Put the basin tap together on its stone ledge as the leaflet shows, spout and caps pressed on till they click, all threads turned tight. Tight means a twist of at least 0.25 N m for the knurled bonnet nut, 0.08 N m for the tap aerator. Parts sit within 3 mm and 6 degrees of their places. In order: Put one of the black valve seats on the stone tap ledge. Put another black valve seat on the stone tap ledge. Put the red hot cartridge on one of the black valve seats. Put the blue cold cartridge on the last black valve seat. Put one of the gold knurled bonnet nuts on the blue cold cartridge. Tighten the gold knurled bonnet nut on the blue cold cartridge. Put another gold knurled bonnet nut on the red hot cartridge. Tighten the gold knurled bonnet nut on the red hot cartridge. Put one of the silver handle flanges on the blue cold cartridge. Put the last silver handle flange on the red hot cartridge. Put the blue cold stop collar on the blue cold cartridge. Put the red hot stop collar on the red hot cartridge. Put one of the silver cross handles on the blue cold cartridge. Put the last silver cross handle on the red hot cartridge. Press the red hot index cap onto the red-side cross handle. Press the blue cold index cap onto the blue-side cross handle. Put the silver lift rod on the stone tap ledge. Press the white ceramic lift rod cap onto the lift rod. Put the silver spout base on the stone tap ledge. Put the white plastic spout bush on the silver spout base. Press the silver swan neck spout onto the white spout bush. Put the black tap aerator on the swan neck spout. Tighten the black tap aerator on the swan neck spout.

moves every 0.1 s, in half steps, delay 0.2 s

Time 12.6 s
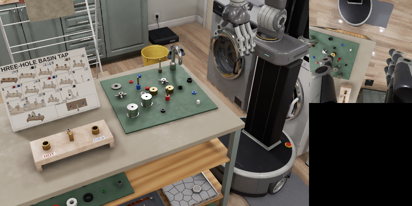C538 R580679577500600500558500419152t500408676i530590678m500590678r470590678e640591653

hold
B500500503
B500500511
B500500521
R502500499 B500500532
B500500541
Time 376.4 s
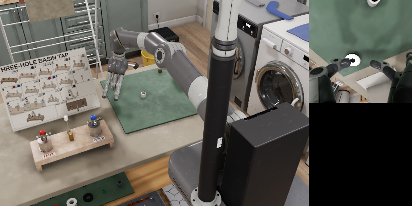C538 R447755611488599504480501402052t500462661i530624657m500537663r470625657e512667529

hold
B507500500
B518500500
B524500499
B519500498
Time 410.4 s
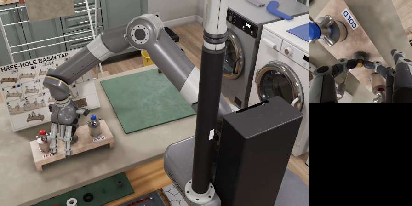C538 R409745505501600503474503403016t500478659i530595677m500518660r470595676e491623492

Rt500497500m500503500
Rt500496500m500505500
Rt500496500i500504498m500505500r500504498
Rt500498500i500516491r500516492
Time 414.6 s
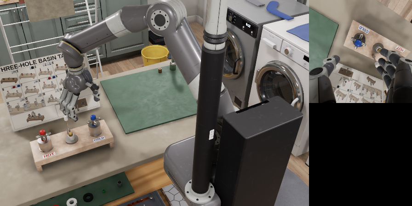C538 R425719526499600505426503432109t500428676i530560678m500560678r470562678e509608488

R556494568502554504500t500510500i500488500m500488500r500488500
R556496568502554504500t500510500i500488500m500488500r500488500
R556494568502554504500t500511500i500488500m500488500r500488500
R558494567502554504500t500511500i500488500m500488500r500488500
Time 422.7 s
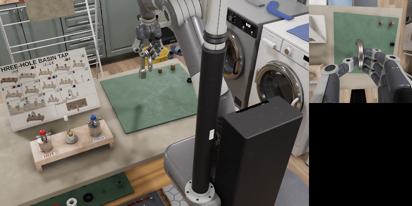C538 R485698588496598521592496538015t500481674i530517677m500519678r470517677e519602484

R437480416
R437482416498498496500t500522490m500483493
R438482417
R438482417
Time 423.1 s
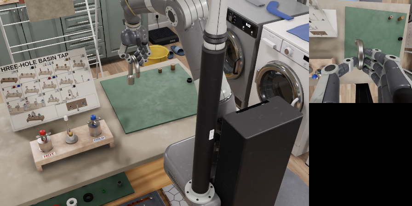C538 R471694569497598522592494539015t500481674i530517677m500519678r470517677e522598473

R439482415499500498500
R439482415
R437482416499500498500
R437482416
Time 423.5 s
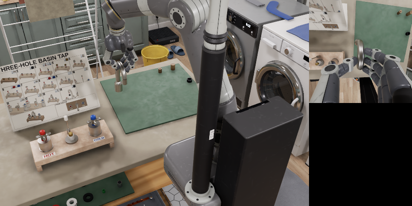C538 R459691553499598521592493539015t500481674i530517677m500519678r470517677e523597467

R437484416499500498500
R439482415499500498500
R437482416501498497500
R437484416e476506476
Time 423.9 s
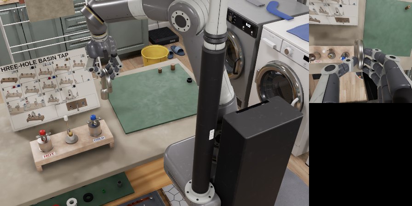C538 R444687532500598521592492539015t500481674i530517677m500519678r470517677e523596461

R437486416499500498500
R439492415499500498500
R440500416
R440512416499498498500
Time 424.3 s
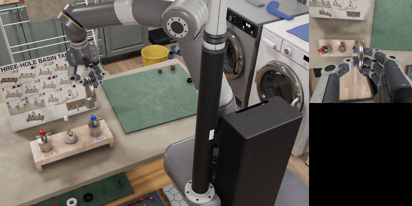C538 R430684512502598521591490539015t500481674i530517677m500519678r470517677e517598456

R441522418
R447538431
R461548448500500500500
R481544472
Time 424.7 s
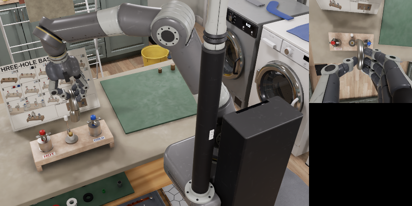C538 R419688496503598521591489540015t500481674i530517677m500519678r470517677e511600453

R494534489
R502516499t500522491m500482492
hold
hold
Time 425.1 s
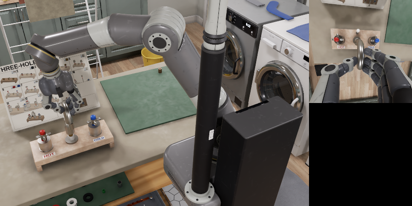C538 R415697491503598521591488540015t500481674i530517677m500519678r470517677e505603451

hold
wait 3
R501504497505500502500
R503512494512500505500
R505514488515500508500
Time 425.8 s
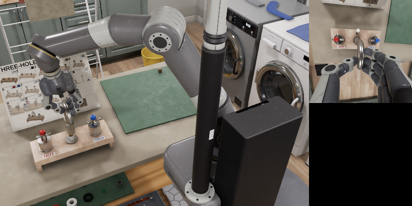C538 R415697491503598522591489540015t500481674i530517677m500519678r470517677e505603450

R505514488514498509500
R505520488511498508500
R506522490509500504500
R506520490506500503500
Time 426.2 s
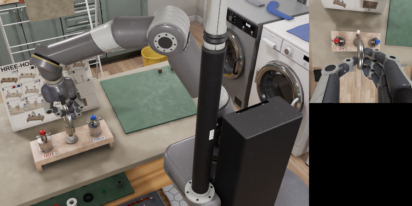C538 R415700489498595530591490539015t500481674i530517677m500519678r470517677e508602448

R504518491506500503500
R503512496
R502508499
R501504502
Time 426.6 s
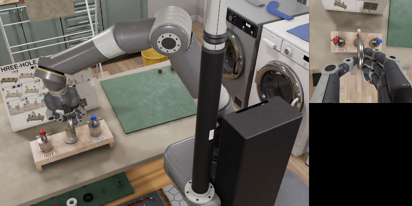C538 R416706487495593536592491539015t500481674i530517677m500519678r470517677e509601445

R499502503
R497500504
R497498506499500498500
R496496509496500497500
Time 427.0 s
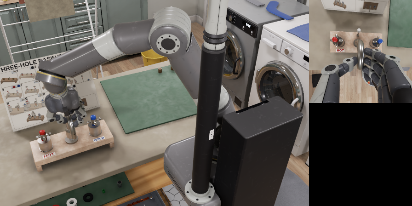C538 R416707488495593536592490539015t500481674i530517677m500519678r470517677e508602445

R497494511492500498500
R497494511492500498500
R495494512492500498500
R496496509491500496500
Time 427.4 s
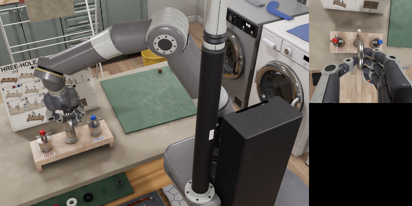C538 R415707490497595532592490539015t500481674i530517677m500519678r470517677e506603447

R497496511493500495500
R497498511494500497500m500481491
R496500509495500498500
hold
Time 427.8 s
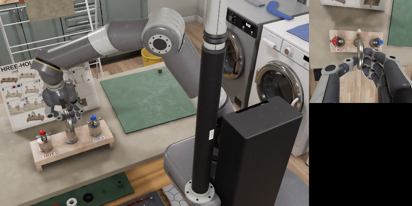C538 R414706492500597526591489540015t500481674i530517677m500519678r470517677e503604450

hold
hold
hold
hold
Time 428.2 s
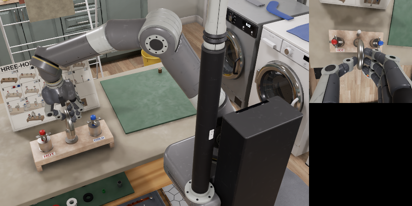C538 R414706493501597524591490540015t500481675i530517677m500519678r470517677e503605451

R500506500
R500514500
R500518500
R500518500
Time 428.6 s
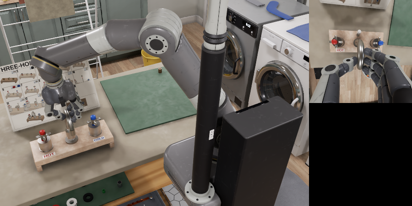C538 R414708493500597524591490540015t500481675i530517677m500519678r470517677e502605451

R503518501
R502524504
hold
R500522504499500498500t500524489m500486495
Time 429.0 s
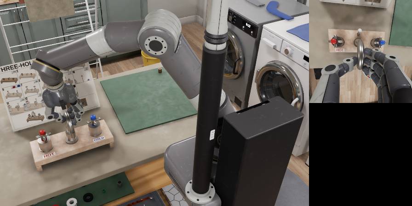C538 R414710492500597524591490540014t500481674i530517677m500519678r470517677e501605450

R499522503
hold
hold
R501514502
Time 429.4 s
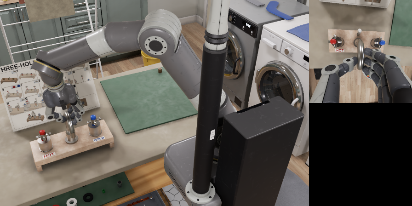C538 R414710492500597524591490540014t500481674i530517677m500519678r470517677e501605450

R501506502
R501500502
R500494500
R500492500
hold
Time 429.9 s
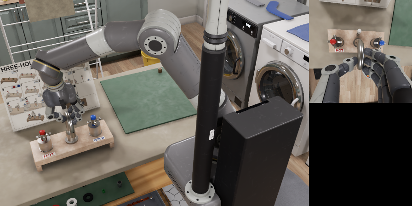C538 R414709493501597524591489540015t500481674i530517677m500519678r470517677e502605451

hold
R500494500t500512495i500493498m500492497r500493498
Rt500500499i500499500m500499500r500499500
Rt500498500i500501500m500501500r500501500
R500496500t500498500i500503500m500503500r500503500
Rt500497500i500504500m500504500r500504500
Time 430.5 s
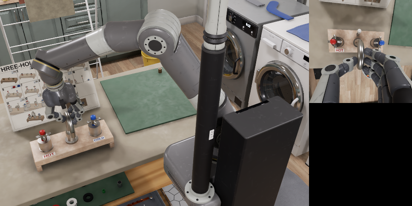C538 R414709493501597524591490540017t500480675i530518678m500520679r470518678e502605451

Rt500492500i500508500m500507499r500508500
Ri500508500r500508500
Rt500494501m500504500
Rt500496501
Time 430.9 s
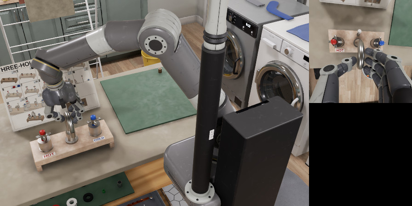C538 R414708493500597524591490540028t500475675i530523677m500526678r470524678e502605451

hold
hold
hold
R503484501
R506466506499498498500t500497500i500503501m500502500r500503501
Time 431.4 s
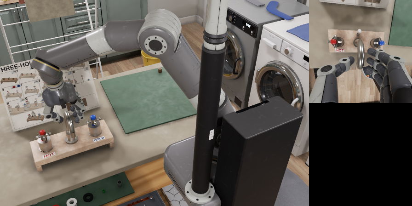C538 R414709493500597524591490540035t500470676i530528678m500529678r470528678e502605451

R517448518499494498500
R530442531497490499500r500502500
R550462551496484497500t500499500i500501500
R565490567497480495500
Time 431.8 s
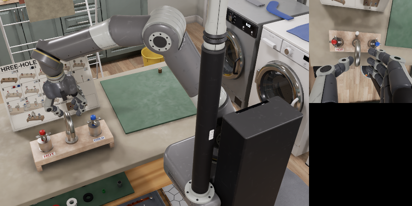C538 R417699496500597523589489544039t500468676i530530678m500530678r470530678e508602452

R570514576496478493500
R570526576496476493500
R572530575497476495500
R572530573495476496500
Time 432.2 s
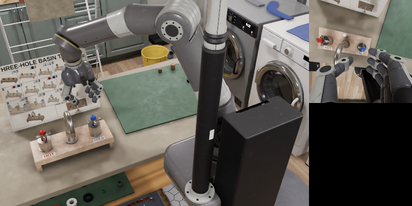C538 R432700512500598521580487559040t500467676i530531678m500530678r470530678e515598458

R571528573495476496500
R571530573497478495500
R572530575497478495500
R572530575495476496500
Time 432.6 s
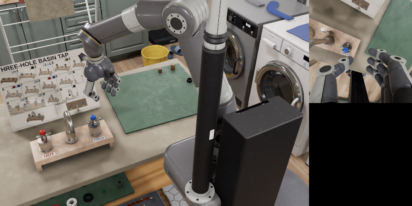C538 R448707529500598517567487573040t500467676i530531678m500530678r470530678e520597464

R572530575496476497500
R571530573498476496500
R571530573498476496500
R571530573496478497500
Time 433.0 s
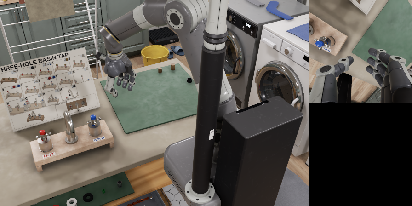C538 R463714545500599515552487585040t500467676i530531678m500530678r470530678e521598471

R572530575496478497500
R572528575496476497500
R571530573498476496500
R571530573498476496500e495520550
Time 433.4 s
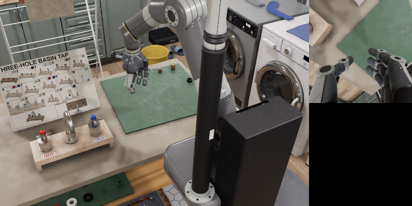C538 R479720562500599511535489593040t500467676i530531678m500530678r470530678e520601481

R571530573496476497500
R571530573497476499500
R571530573497476499500
R571530573497476499500
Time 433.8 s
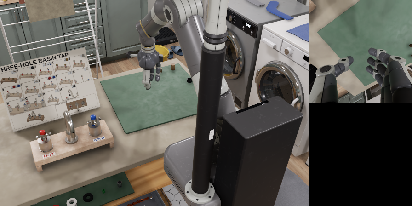C538 R494727579500600509517492598040t500467676i530531678m500530678r470530678e520606493

R571530573497476499500
R572530575499476498500
R571530573499476498500
R571530573497476499500
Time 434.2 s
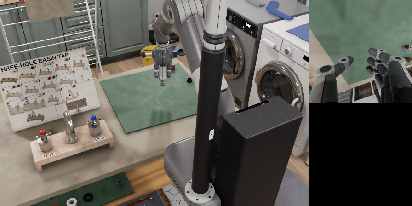C538 R510734595500600506498494600040t500467676i530531678m500530678r470530678e524613508

R571530573497476499500
R572530575497476499500
R571530573497476499500
R571532573498476501500
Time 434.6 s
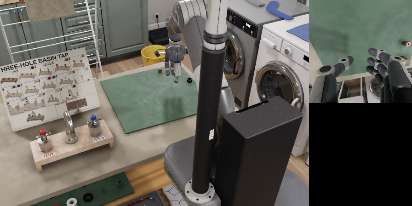C538 R525741612500600502479498598040t500467676i530531678m500530678r470530678e531625523

R567532571498478501500
R563532564500480500500
R542530546500486500500
R523524526500492500500
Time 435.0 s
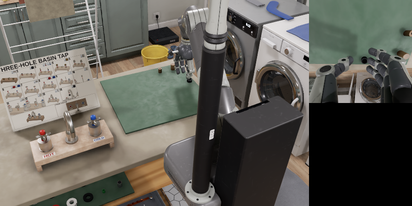C538 R540748628500600500462500593040t500467676i530531678m500530678r470530678e540640537

R510512510502496499500
hold
hold
R500500500
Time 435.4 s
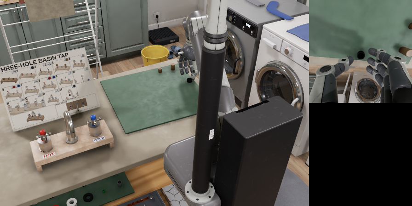C538 R543751631500600500459500591040t500467676i530531678m500530678r470530678e542646540

hold
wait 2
R500510500
R498520501
R498530501
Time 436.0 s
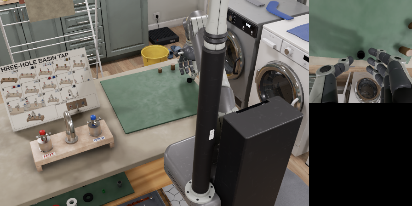C538 R543751631500600500459500591040t500467676i530531678m500530678r470530678e542646540

R498534501
R500528500
R499520498
R499510498
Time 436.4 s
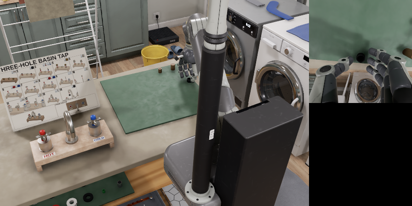C538 R543758631500600500459500591040t500467676i530531678m500530678r470530678e542649541

hold
Rt500508500i500491500m500491500r500492500
R500502500t500504499i500498500m500498500r500498500
Rt500514496i500493498m500493498r500494498
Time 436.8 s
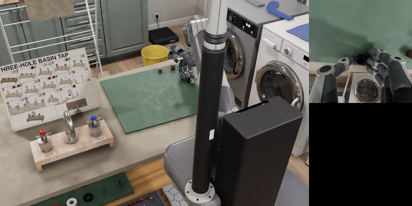C538 R543760631500600500459500591040t500467676i530530678m500530678r470530678e542649541

Rt500522492i500488496m500488496r500489497
Rt500522492i500487496m500487496r500488497
Ri500490498m500487497r500490498
Rt500514495i500494499m500483496r500494499
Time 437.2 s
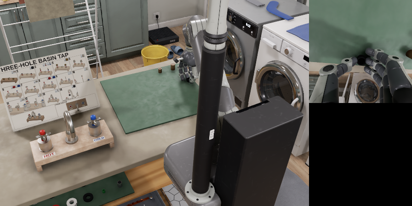C538 R543760631500600500459500591021t500481672i530518675m500526677r470518675e542650541

Ri500496500m500481495
Rt500513495m500479494r500497499
R499494498t500513496r500498500
R496480493500498500500t500512496m500480494r500499500
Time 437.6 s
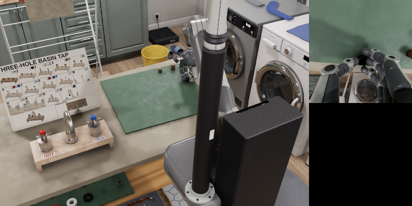C538 R543760631500600500459500591021t500483672i530512674m500527678r470512674e542649541

R489464474500494500500t500510497
R477452444500490500500t500509498i500501501m500483496r500501501
R465454421500486500500t500506498i500502501m500484496r500502501
R458462409500482500500t500505498i500503501m500485496r500503501
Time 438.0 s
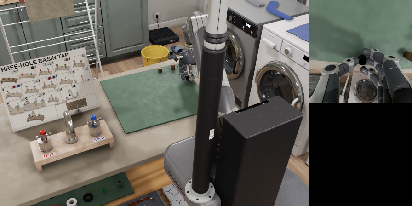C538 R542754627500600500456500590021t500483673i530511674m500527679r470511674e542644539

R456470404497482499500t500503499i500503501m500487496r500504501
R456470404497482499500t500501500i500504502m500488497r500504502
R454470404497482499500t500501500m500489497
R452470405497480499500m500488497r500502501
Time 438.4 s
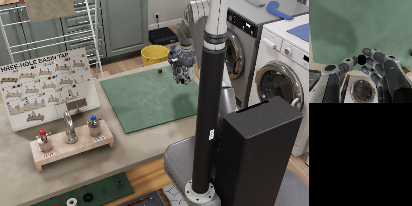C538 R531745604500600501443499582022t500480675i530515676m500526679r470515676e538621522

R450472406497480499500m500491497
R449470407497482499500t500503499i500502500r500502500
R447470408498482501500m500492498
R445470409498482501500
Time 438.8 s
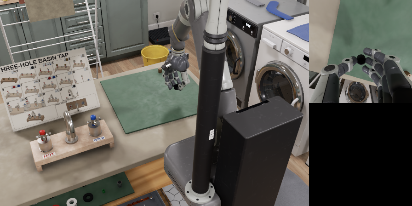C538 R521739583500600501432499573023t500478676i530517677m500524679r470517677e536609506

R443472410497482499500t500505499m500492498
R442472411497480499500t500506498i500499500m500491497r500499500
R441470414497480499500t500507498
R441470414497482499500i500498500m500490497
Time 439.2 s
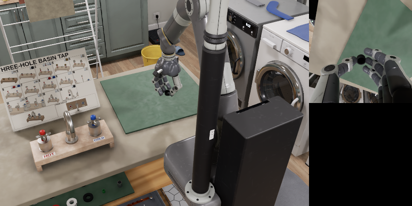C538 R508733563500600501422499562023t500478676i530518677m500524679r470518677e536600491

R439470415498482501500t500506498i500499500r500499500
R437470416498480501500m500491497
R435470417497480499500t500505498i500501500
R434472417497482499500t500504499m500492498r500501500
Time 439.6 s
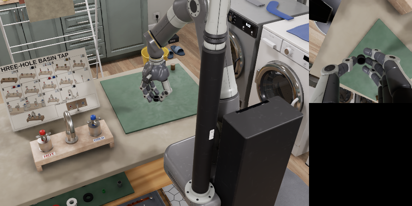C538 R495726543500600501413499550022t500478676i530516677m500524679r470517677e537595478

R432472418500482500500
R433470420500480500500t500503499
R433470420498482501500
R429470422498482501500
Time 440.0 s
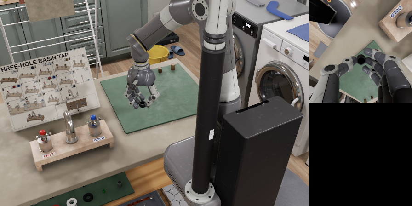C538 R480719525500600501407500537023t500478676i530517677m500524679r470518677e538593468

R427472423497480499500t500504498
R426472424498480501500t500505498
R425472427498482501500
R423470428498482501500t500507498i500499500m500491497r500499500
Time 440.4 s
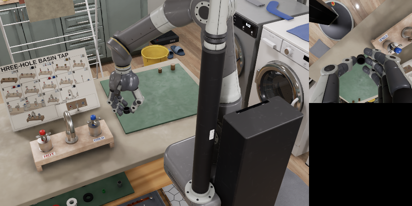C538 R465713507500600501403500523023t500478675i530517677m500524679r470518677e537593464

R422472430498482501500
R422472430498480501500
R422472430498482501500r500499500
R421472431500482500500t500506498
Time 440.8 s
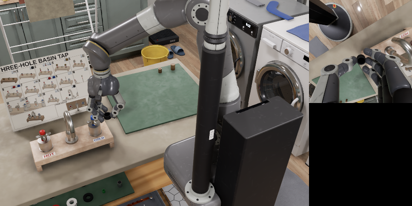C538 R447706491500600500400500508022t500478675i530516677m500524679r470517677e532594464

R419476432500482500500t500505499
R418484435498482501500t500504499i500501500m500491497r500501500
R427512444498484501500
R444550457499486503500t500504499m500492498
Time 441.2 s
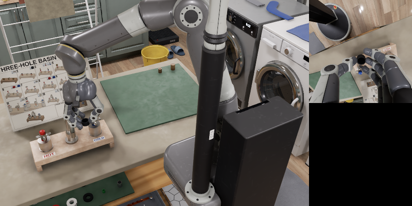C538 R430701476501600500400501495023t500478676i530516677m500524679r470517677e521597467

R459580470499490503500
R471594479501494502500
R484582491
R494554501499498503500
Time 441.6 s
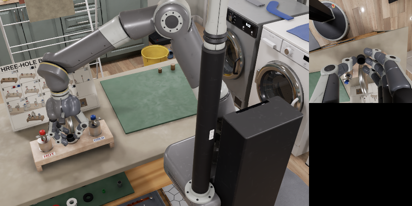C538 R419716468501600500401501487023t500478676i530517677m500524679r470517677e507604470

R498534517
R501532531
R500528543
R502514546
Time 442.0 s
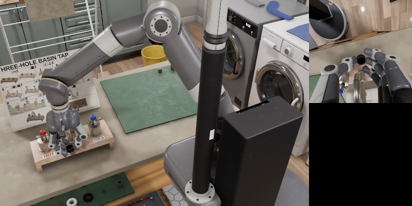C538 R418726471500600500401500486023t500478676i530517677m500524679r470517677e503607473

R503502544
R505496540
R503498528
R502498512
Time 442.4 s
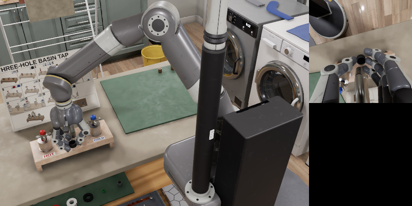C538 R419728481500600500401500486023t500478676i530517677m500524679r470517677e503608477

hold
hold
R500500500
R501500506
